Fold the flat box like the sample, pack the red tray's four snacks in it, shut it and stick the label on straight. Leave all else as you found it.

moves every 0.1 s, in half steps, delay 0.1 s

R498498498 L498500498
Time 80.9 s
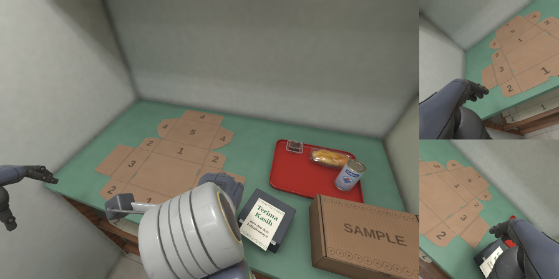C545 R499596292500600500517500599096t515488623i521606624m504606625r487607622l472604602e531592216 L393601304500600500483500401096t515512623i521394624m504394625r487393622l472396602e427593233

B503500498
B510500492
B519499484
B529498476
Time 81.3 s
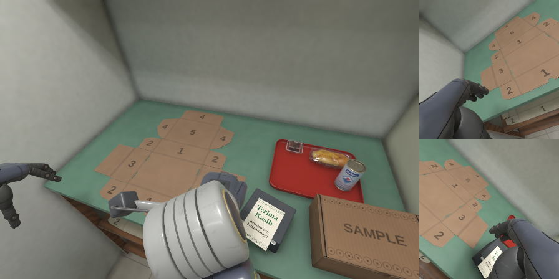C545 R502596294500600500519500598096t515488623i521606624m504606625r487607622l472604602e533592217 L397601307500600500481500402096t515512623i521394624m504394625r487393622l472396602e430593237

B537497469
B543497464
B548497460
B551497458
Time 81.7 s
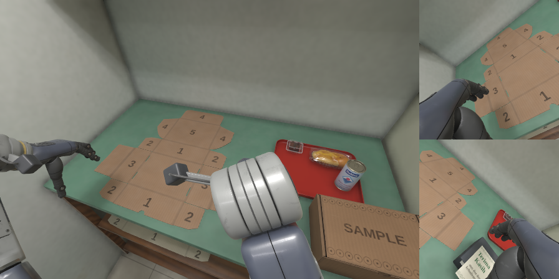C545 R518596302499600500528501596096t515488623i521606624m504606625r487607622l472604602e540592221 L414601325500600500472500404096t515512623i521394624m504394625r487393622l472396602e438593248

B551496457
B550496458
B548496460
B544497463
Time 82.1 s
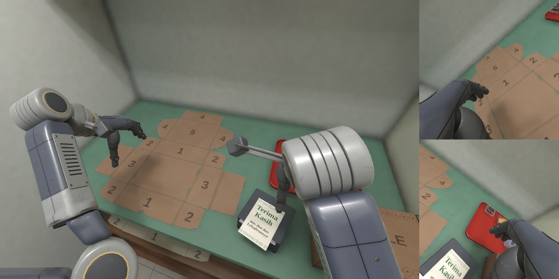C545 R541596309499600500541501591096t515488623i521606624m504606625r487607622l472604602e552592227 L441601346500600500460500409096t515512623i521394624m504394625r487393622l472396602e455593267

B538497468
B530498475
B522499482
L494496496 B512500489
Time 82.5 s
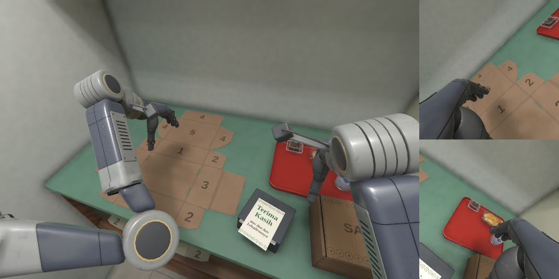C545 R559596313499600500549501587096t515488623i521606624m504606625r487607622l472604602e563592230 L463601360499600500451500413096t515512623i521394624m504394625r487393622l472396602e471593281

hold
hold
hold
hold
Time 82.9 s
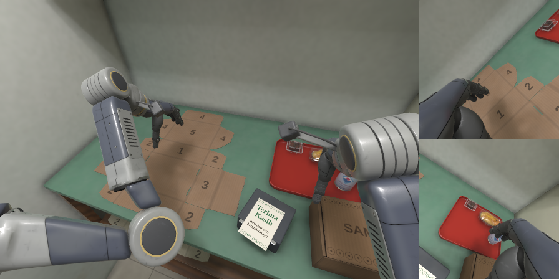C545 R559596312499600500550500587096t515488623i521606624m504606625r487607622l472604602e564592230 L464601359500600500450500413096t515512623i521394624m504394625r487393622l472396602e472593281

hold
hold
hold
hold
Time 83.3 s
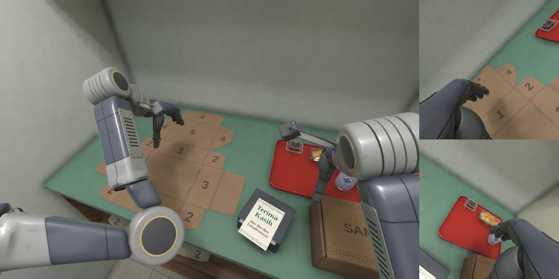C545 R560596313499600500550501587096t515488623i521606624m504606625r487607622l472604602e564592230 L464601360500600500450500413096t515512623i521394624m504394625r487393622l472396602e472593282

hold
L498498501
L500492506504502498500
L502482514510504498500e495504513
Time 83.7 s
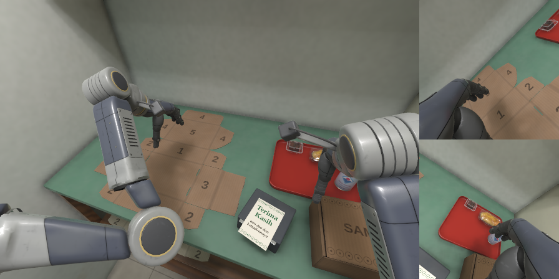C545 R560596313499600500550500587096t515488623i521606624m504606625r487607622l472604602e564592230 L464601360500600500450500413096t515512623i521394624m504394625r487393622l472396602e472593282

L505472522514508497500e489510522
L506464530520512496500e486510529
L510454535524514495500e483510533
L513444536528516495500e479512539
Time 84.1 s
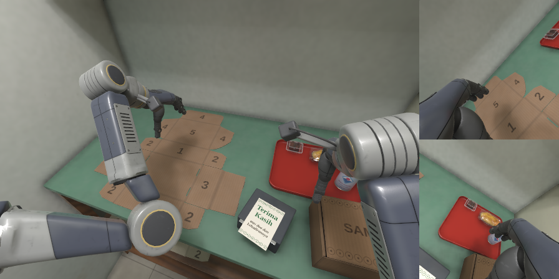C545 R560596313499600500550500587096t515488623i521606624m504606625r487607622l472604602e564592230 L466594367503599513444512418096t515512623i521394624m504394625r487393622l472396602e470595286

L515438537532520498500e474514543
L519436535534524499500e470516547
L522434532536528498500e464516549
L526434526538532502500e459518552
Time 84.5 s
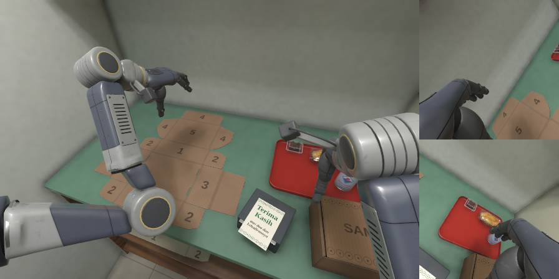C545 R560596313499600500550500587096t515488623i521606624m504606625r487607622l472604602e564592230 L471580376508593536432531434096t515512623i521394624m504394625r487393622l472396602e465597295

L531438517538534504500e450520553
L534448510536536504500e445522551
L537460500534540508500e440520549
L538476493530542509500e433520547
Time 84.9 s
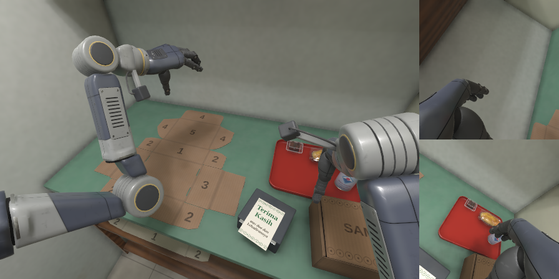C545 R560596313499600500550500587096t515488623i521606624m504606625r487607622l472604602e564592230 L479567380518580557417543465096t515512623i521394624m504394625r487393622l472396602e455601307

L536492487524542510500e426522546
L527514482516542513500e418522543
L514534481508538514500e411520537
L497554486496528512500e406520530
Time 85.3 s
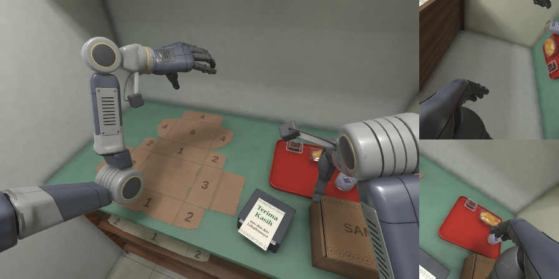C545 R560596313499600500550500587096t515488623i521606624m504606625r487607622l472604602e564592230 L487568377530573561406535503096t515512623i521394624m504394625r487393622l472396602e433606319

L475568493486518512500e403518523
L455578501477506514500e405514516
L440582505473494513500e408512508
L431584505469488515500e412512502
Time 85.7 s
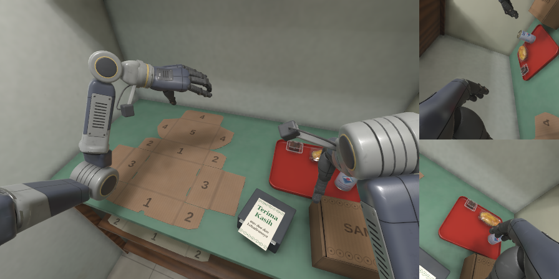C545 R559596313499600500550500587096t515488623i521606624m504606625r487607622l472604602e564592230 L481583376526583550404527506096t515512623i521394624m504394625r487393622l472396602e417609323

L425582503467484514500e419508497
L424578499467480514500e424506490
L427574496469480513500e431504485
L432568491470480510500e437504485
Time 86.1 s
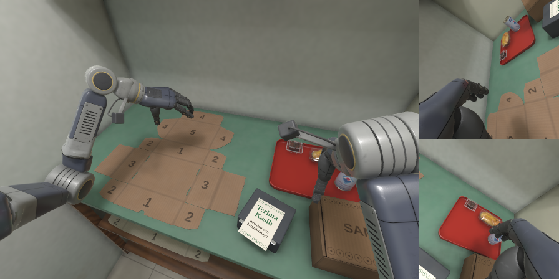C545 R559596313499600500550500587096t515488623i521606624m504606625r487607622l472604602e564592230 L462604376509596528402514485096t515512623i521394624m504394625r487393622l472396602e395612321

R499500498 L438560487471482508500e446504484
L446552484474484506500e454504482
L453546485479486507500e461502484
L460538486481488506500e468500485
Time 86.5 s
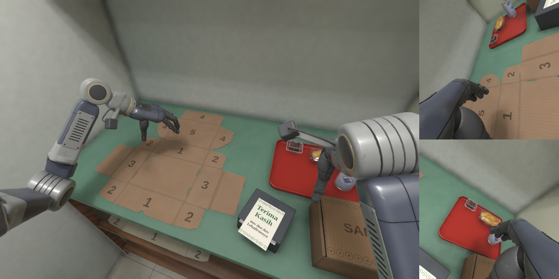C545 R559596313499600500550500587096t515488623i521606624m504606625r487607622l472604602e564592230 L449617372502600509404504471096t515512623i521394624m504394625r487393622l472396602e384613316

L469528487484490504500e476500488
L478520488490492502500e484502492
L486512493494496500500e491502495
L494504496496498502500e497498499
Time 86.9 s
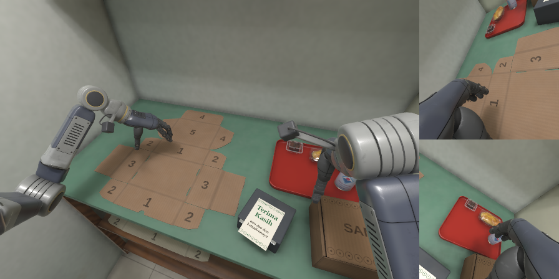C545 R559596313499600500550500587096t515488623i521606624m504606625r487607622l472604602e564592230 L444622370500600500406500465096t515512623i521394624m504394625r487393622l472396602e380614314

hold
hold
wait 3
L499498498
L498496496
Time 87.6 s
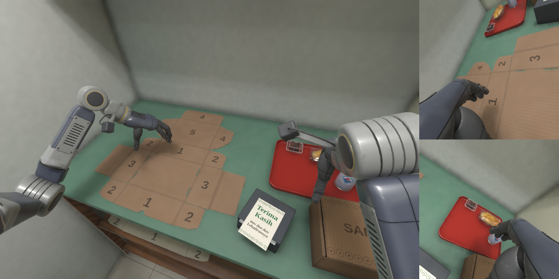C545 R559596313499600500550500587096t515488623i521606624m504606625r487607622l472604602e564592230 L444622370499600499406499465096t515512623i521394624m504394625r487393622l472396602e380614314

hold
L499498498
hold
Rt500501500i500499500m500499500r500499500 Lt500499500i500501500m500501500r500501500
R482504499503496501500t500509501i500491501m500491500r500491500l500493504 L499516498t500491501i500509501m500509500r500509500l500507504
R458512498505490502500t500512501i500487501m500488500r500488500l500491505 L499544498502500499500t500488501i500513501m500512500r500512500l500509505
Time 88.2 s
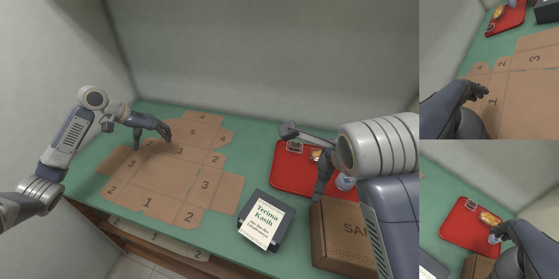C545 R559596313499600500550500587096t515488623i521605624m504606625r487606622l472604602e564592230 L444622370499600499406499465096t515512623i521395624m504394625r487393622l472396602e380613314

R432520498506482504500t500515501i500487501m500488500r500488500l501491504 L499570498t500485501i500514501m500512500r500512500l501509504
R411524500509476505500t500513500i500488500m500488500r500488500l501490504 L499584498t500487500i500512500m500512500r500512500l501510504
R402528499510474504500t500511500i500489500m500488500r500488500l500492502 L499580498t500489500i500510500m500512500r500512500l500508502
R400530500511474506500t500506500i500497500m500495500r500495500l500491501e477540497 L499562498i500502500m500502500r500507500l500507501
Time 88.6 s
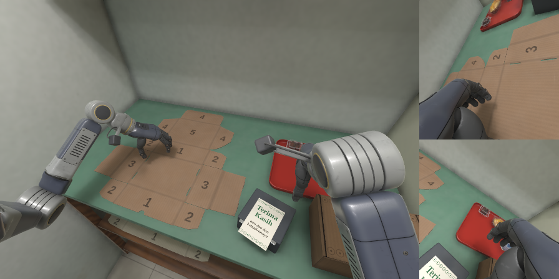C545 R545600313497600505538497592070t515505625i521589626m504591625r488591622l473593608e560599230 L444636370499600500406499465069t515495625i521412626m504409625r488409622l473407608e381620307

R400530500511474506500t500504500i500497500m500495500r500496500l500495500e476536499 L499546498t501478497i500510499m500505499r500505500l500505500
R400530498509474507500t500505500i500498500m500499500e472538501 L499538498t500496500i500502500m500502500r500502500
R400530498509474507500t501515498i500492499m500496499e468538502 L498528496t501484498i500512499m500508500
R399532503511474506500t500504500i500498500m500498500r500499500e468538500 Lt499510501i500501500m500502500
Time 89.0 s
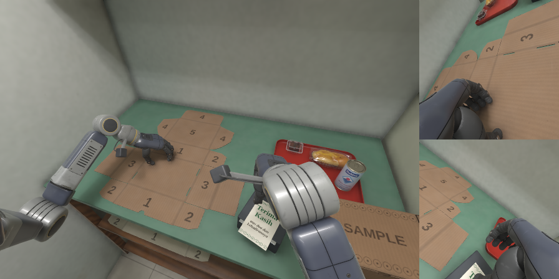C545 R523607314491599511519490598055t515512624i521582626m504583625r488583622l473584609e555607230 L444646370500600501406501465048t516480623i521418625m504416625r488417622l473415609e382624302

R401532506511474506500t500495500i500501500m500499500 Lt500511501m500502500
R401532506509474507500i500503500 Lt500513501
R400530504509474507500 Lt500514501m500499501
R399528503511474506500 L494528496t500515501i500499501
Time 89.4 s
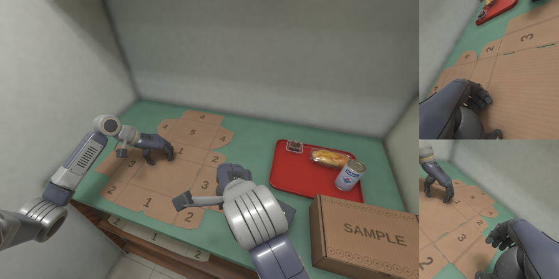C545 R501614315483597517500483599052t515514624i521581625m504581625r488583622l473584609e547616230 L444646370500600501407500464046t515481623i521420625m504420625r488417622l473416609e382624303

R399530503510474504500e471524503 Lt500516501i500498501m500498501
R399530503510474504500e474520504 Lt500517501m500497501
R399530503511474506500e469522504 Lt500516501i500497501m500496501
R399530503511474506500e468520507 Lt500515500
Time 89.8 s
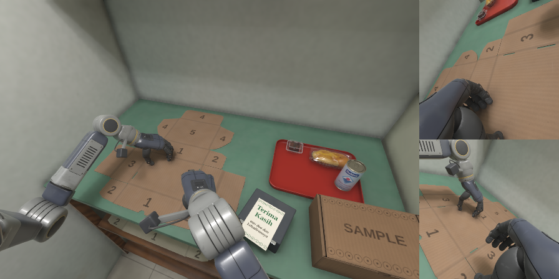C545 R478621315476595521481475595054t515512624i521581625m504582625r488583622l473584609e540621231 L444645370500600501407500464050t515485624i521420625m504420625r488417622l473416609e382624303

R402530504511474506500e472516511
R405530505511476506500e475510517
R417526504509480505500 Lt500504500i500499500m500498500
R437520504506484504500 Lt500491500i500504500m500501500
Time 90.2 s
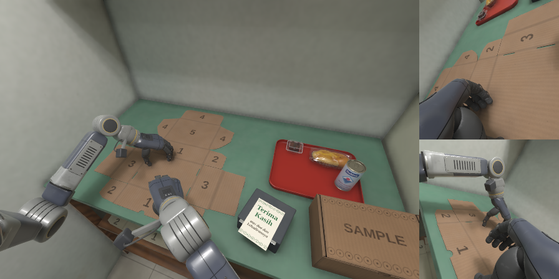C545 R456627316468592523464466587054t515512624i521581625m504582625r488583622l473584609e534625234 L444645370500600501407501465059t515493624i521419626m504419625r488417622l473416609e382624303

R462512503503490503500 Lt501479498i500509499m500504499
Lt502468496i500515498m500508499
Lt502467495i499516498
R502500504 Lt502476497i499512499m500502500
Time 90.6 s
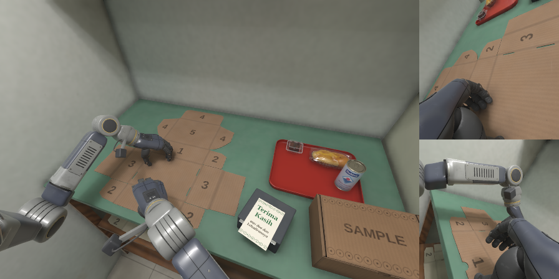C545 R447630316464591523458462583054t515512624i521581625m504582625r488583622l473584609e531625236 L443646370500600501407500464046t515484624i521423625m504424624r488417622l473416609e382624303

Lt501492499i500502500m500498500
R501512502 Lt499518503i501493502m500494502r500503500l500503500
R498530501 Lt498524503i501487502m500489502r500501500l500501500
R498532501 Lt498527503i501486502m499489502l500499500
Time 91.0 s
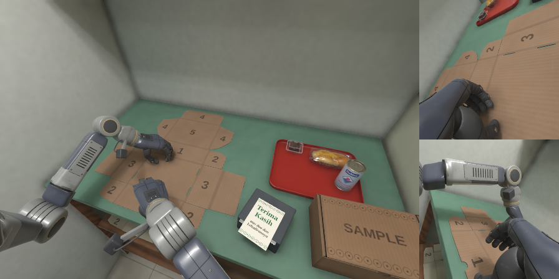C545 R447631316464590523458462583054t515512624i521581625m504582625r488583622l473584609e531626236 L444646370502600501407502464025t517467621i521428623m504426624r488418622l473417609e382624302

Lt498527502i501485502m499489502r500499500
R501504502 Lt498527502i500485502m499491502r500499500
Lt498526501i500486501
L499502503500500500500t498523500i500487500
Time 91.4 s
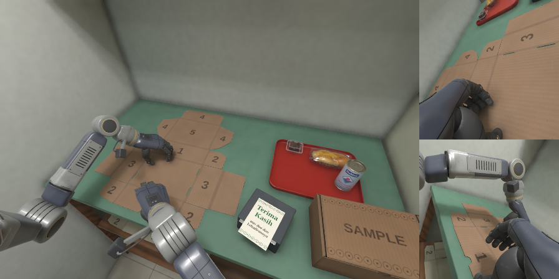C545 R447635316464590523458462583054t515512624i521581625m504582625r488583622l473584609e530627233 L444646370501600501407501464048t516482624i521422625m504417625r488418622l472416609e382624302

Lt498520499i500489500
Lt500500499i500499500
Lt501488501i500507500m500499501
L500502496t501486501i500509500m500500501
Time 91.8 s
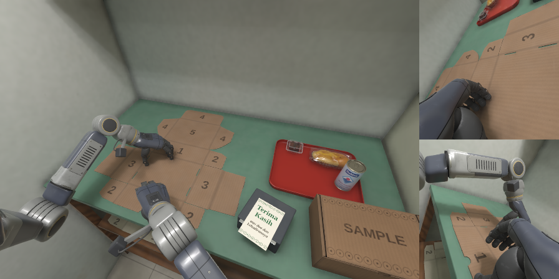C545 R447636317464591523458463583054t515512624i521581625m504582625r488583622l473584609e530627233 L444646371501600501407502465076t514503624i521409626m504414626r488418622l472416609e382624302

R501504497 L500506496t501489500m500501500
R502518499 L501518493497500503500t501491500m500503500
R501530502 L501530491495500504500t501491500
R502534506501498502500 L501532491495502504500t501490500m500505500
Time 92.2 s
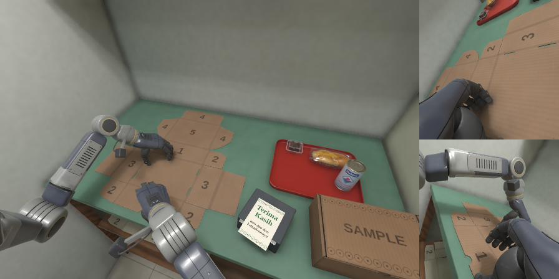C545 R447637316464591523458463583054t515512624i521581625m504582625r488583622l473584609e530628232 L444645371501600502407501464063t514494624i521417626m504413626r488418622l472416609e382624302

R504530509 Lt502489500i500501500m500506500
R507518517500500500500 Lt502489500m501507500
R507506521 Lt502487500i501502500m501508500
R507500521 Lm501509500
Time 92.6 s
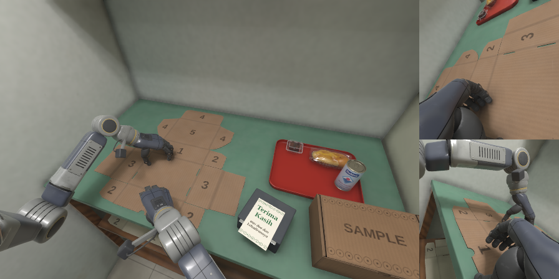C545 R448643318463590523458462582054t515512624i521581625m504582625r488583622l473584609e530628231 L444646370500600502407501464063t514493624i520417626m503413625r488418622l472416609e382624302

R506500519 Lt503486500i501503500m501509500
R506502515t497502500 Lt503485500
R504500509 Lt503484499m501507499
R503492507t493506500 Lt504484499i502505499
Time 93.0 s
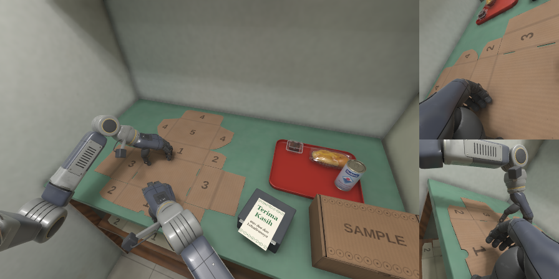C545 R449643321463590522458462583059t520508624i521581625m504582625r488583622l473584609e531626234 L443646370500600502407501464060t514492624i520416625m504418625r488418622l472416609e382624303

R503482507t492507500 Lt504483499i502506500m500503500
R506472508t492508500 Lm499497501
R508468514t491510500 Lt504483499i501508501m499495501
R508460520507504497500t491510499 Lt504485499m499494500
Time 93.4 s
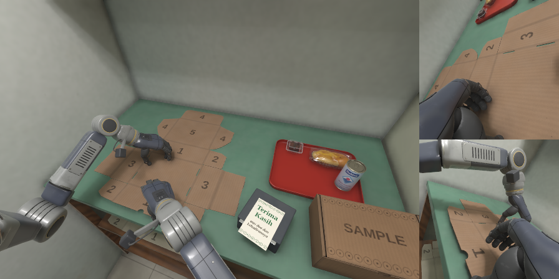C545 R448639321463590522458463583059t519507625i521581625m504582625r488583622l473584609e531626236 L443646370499600501407500464054t514488624i521415625m505424625r488418622l472416609e382624303

R511454528512506493500t490512499 Li501509500m500494500
R510454530514506492500t499504499 Lt503489499
R512458534518508491500t504497500e499488524 Li501510500m500499501
R512468534518510491500e498490520 Lt503489500
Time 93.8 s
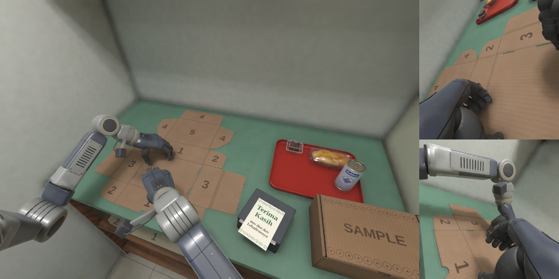C545 R451630327468590530460458581049t510517624i521581625m504582625r488583622l473584609e532623241 L443646370500600501407500464054t515486624i521416625m504417625r488418622l472416609e382624303

R512478538514510492500t503496500 Lt503489500i501510500
R518490553512512493500 Lt502491500i501510500m500500501
R522502564510512494500 Lt502493500i501509500
R523520566505514496500 Lt502495500
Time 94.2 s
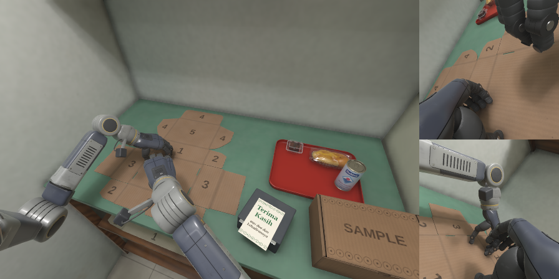C545 R454624337477588542463452580054t515512624i521581625m504582625r488583622l473584609e530621246 L444645370500600501407500464049t516482624i521419625m504419625r488418622l472416609e383624303

R521536561499514498500 Lt501497500
R515544548497512499500 Lt501499500i501507500
R513540536500510500500 Lt500500501
R506526519500506500500 Lt500501501i501506500m501498501
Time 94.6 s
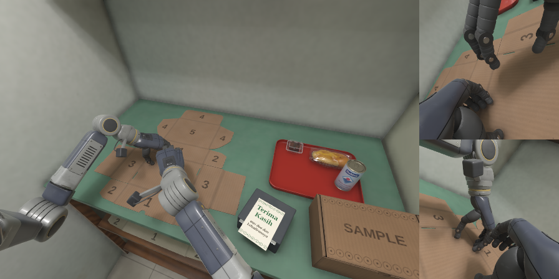C545 R459631350483588545470452582055t515512624i521581625m504582625r488583622l473584609e527620250 L444645370500600501407500464047t517482624i521420625m504420625r488418622l472416609e383624303

Lt500502500m501497500
R500500500 Lt499503500i500505500
R505496496500502500500 Lt499505500i500504500
R519486483496512500500 Lt499505501
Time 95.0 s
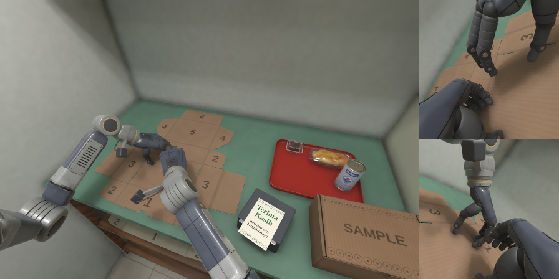C545 R460634352485588545472452583055t515512624i521581625m504582625r488583622l473584609e526621250 L444645370500600501407501464048t516483624i521421625m505418625r488418622l472416609e383624303

R536478466488522498500e503508486 Lt499506501i500503500
R549480445483528496500e504510479 Lt499507501i501502500m499499500
R554486432479530496500e502516473 Lt499508501
R553496424477530497500e498518468 Lt499509501i501501500
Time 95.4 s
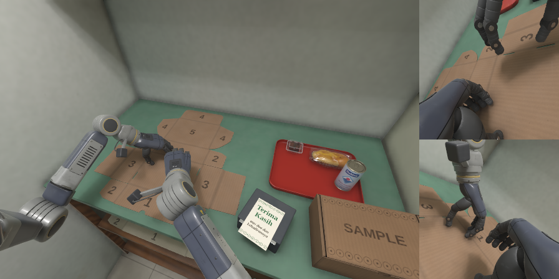C545 R468631344492591541484459590055t515512624i521581625m504582625r488583622l473584609e526623246 L444645370500600501407500464048t516483624i521421625m505418625r488418622l472416609e383624303

R550510423477528497500e495520463 Lt499510501
R542530429484520498500 Lt499511501i501500501m500500501
R533540449488512498500 Lt499512501i501499501
R531522507484502498500 Lt499513501
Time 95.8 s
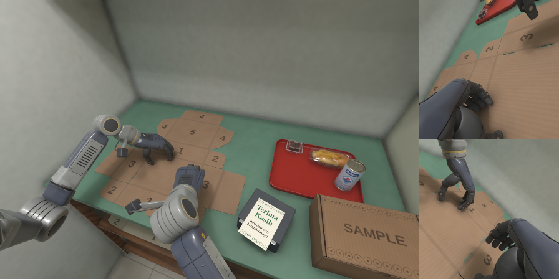C545 R479633327500596528502472596055t515512624i521581625m504582625r488583622l473584609e524629236 L444645370500600501407500464049t515483624i521422625m504418625r488418622l472416609e383624303

R523496562480490498500 Lt499513500i501497500
R497484586476482499500 Lt499515500
R465486584476480499500 Lt499516500i501497500
R436490565480478498500
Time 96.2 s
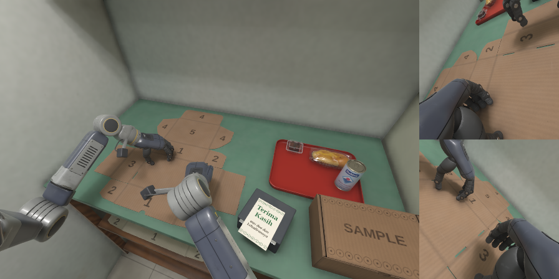C545 R482634338499599511495489599055t515512624i521581625m504582625r488582622l473584609e528617254 L445645370500600501407500464049t515484624i521422625m504419625r488418622l472416609e383624303

R420498542484478498500e473448576 Lt499516500i501495501
R412508512493480499500 Lt499517500i501494501
R416512491500482500500 Lt499518500
R434514477501486502500 Lt500516499i501494500
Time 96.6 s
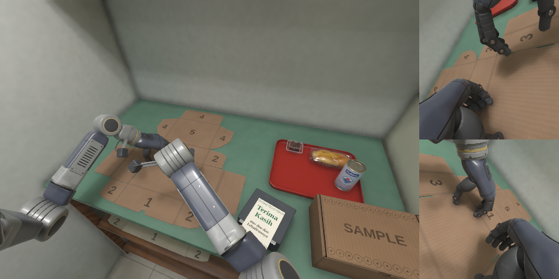C545 R467634345500600501481499598055t515512624i521581625m504582625r488582622l473584609e523610265 L444645370500600501407500464052t515486625i521421625m504418625r488418622l472416609e383624303

R455514475500490500500 Li500494500
R477508486500494500500 L495532493i500494500
R494504496 Lt500507500i500493501
L496530495495500504500t501503500
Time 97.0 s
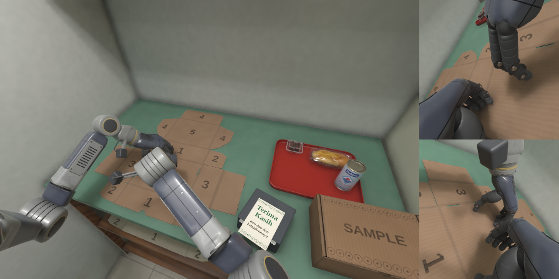C545 R457636340500600502473498596055t515512624i521581625m504582625r488582622l473584609e520612265 L444646370500600501406501465063t514496624i521420625m504417625r488418622l472416609e383624303

Lt501500500m500502501
L498532494t501498500
Lt501496500
Lt501494500m500503500
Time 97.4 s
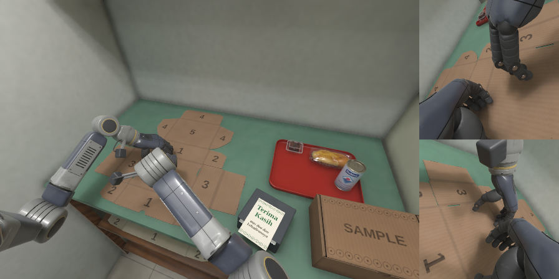C545 R457636340499600502473498596055t515512624i521581625m504582625r488582622l473584609e520612265 L444646370501600501407502465065t514498624i521419626m504416625r488418622l472416609e383624302

Lt501492500i500493500m501504500
R502502504 Lt501490500
Lt501489500m500505500
Lt501488500
Lt501487500i500495500m500506500
Lt502487500m500507500
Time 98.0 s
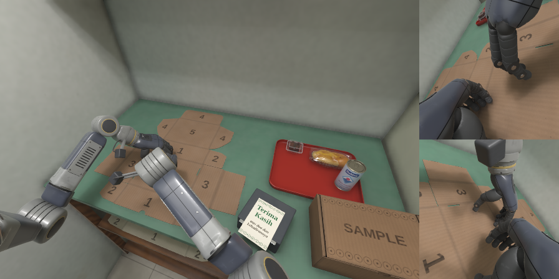C545 R457636340499600502473498596055t515512624i521581625m504582625r488582622l473584609e520612265 L444646370501600501407501465062t514494624i521418625m504416625r488418622l472416609e382624302

R496502484505496507500 Lt502487500
R488506460513488516500 Lt502487501m500507501
R481510434520480527500e524564410 Lm500507501
R475510417525476533500e517574378 Lt501489500i499496501
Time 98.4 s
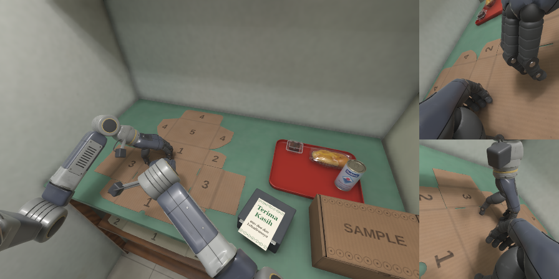C545 R455637334491599508467489594055t515512624i521581625m504582625r488582622l473584609e521616259 L444646370500600501406500465057t515489624i521416625m504417625r488418622l472416609e383624303

R475512417525476533500
R477516429521478530500 L498532494i499499500
R485522459515486520500 Li500499500
R494532490506494508500 Lm501505500
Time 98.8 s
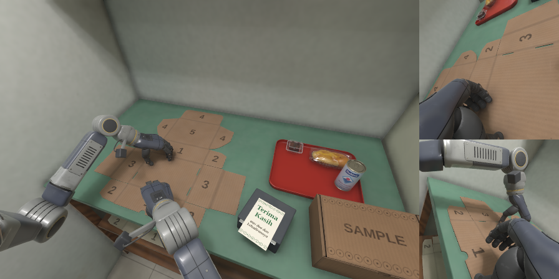C545 R448640318464591523458462582055t515512624i521581625m504582625r488582622l473584609e519633226 L444645370500600501406500465052t515484624i521416626m503419625r488418622l472416609e383624303

R500530504 Lt501495500i500501500
R500516504498500501500 Lt501496500
Lt500497500m501505500
Rt499500501 Lt500498500i500502500
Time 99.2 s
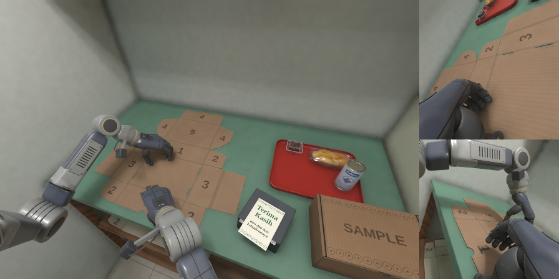C545 R448643318463590523458462582054t515512624i521581625m504582625r488582622l473584609e518634224 L444645370500600501407500464051t515484624i521416625m504419625r488418622l472416609e383624303

Lt500499500
R502506510 Li500503500m501503500
R506506519 Lt500500501
R508506525 Lt500501501i500504501m501502501
R506506526 Lt500502501
